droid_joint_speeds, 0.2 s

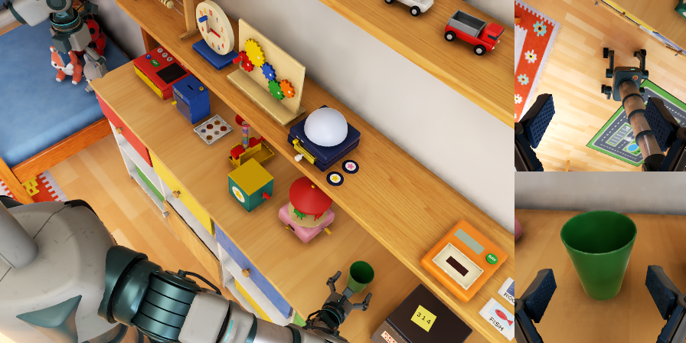R joints 23 63 -89 71 -65 -53 -18, 422 -563 59, 92 -26 -31, -27 -96 -1, 96. L joints 108 49 -83 94 104 -109 49, 479 265 562, 0 0 -100, 0 -100 0, 96. Torso joints 502. Base. Camera -153 -457 1365, 53 20 -82, 39 -92 2

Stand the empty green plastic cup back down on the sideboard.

[-0.19, 0.37, 0.01, 0.68, 0.11, -0.29, -0.24, 0.00, 0.00, 0.00, 0.00, 0.00, 0.00, 0.00, 0.00, 0.00, 0.000, 0.000, 0.000, 0.00]
